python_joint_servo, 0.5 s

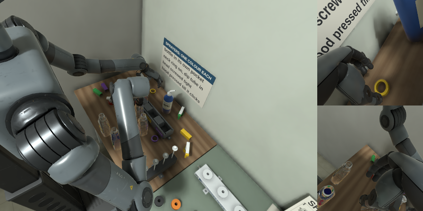R joints 17 34 -43 139 59 -86 -24, 324 10 274, 0 -1 -100, -15 99 -1, 42, tips 16 17 124, 26 76 124, 6 76 125, -15 77 121. L joints 28 20 -18 61 44 -48 -25, 666 224 66, 1 -2 -100, -86 51 -2, 57, tips 16 -10 123, 27 -84 125, 6 -84 125, -16 -84 121. Torso joints 785. Base. Camera 125 -472 907, 43 48 -77, 81 -57 9
right.servo_j([0.297, 0.597, -0.749, 2.434, 1.028, -1.502, -0.418])
right.gripper.move(0.042)
right.move_thumb(0.016, 0.017, 0.124)
right.move_index(0.026, 0.076, 0.124)
right.move_middle(0.006, 0.076, 0.125)
right.move_ring(-0.015, 0.077, 0.121)
left.servo_j([0.492, 0.354, -0.320, 1.064, 0.762, -0.829, -0.432])
left.gripper.move(0.057)
left.move_thumb(0.016, -0.010, 0.123)
left.move_index(0.027, -0.084, 0.125)
left.move_middle(0.006, -0.084, 0.125)
left.move_ring(-0.016, -0.084, 0.121)
torso.move(0.785)
base.move(0.000, 0.000, 0.000)

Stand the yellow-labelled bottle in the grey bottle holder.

right.servo_j([0.374, 0.445, -1.057, 2.311, 0.973, -1.472, -0.578])
right.move_index(0.026, 0.075, 0.125)
right.move_ring(-0.016, 0.076, 0.121)
left.servo_j([0.486, 0.335, -0.326, 1.040, 0.717, -0.788, -0.394])
left.move_thumb(0.016, -0.009, 0.123)
base.move(0.000, 0.000, -0.001)
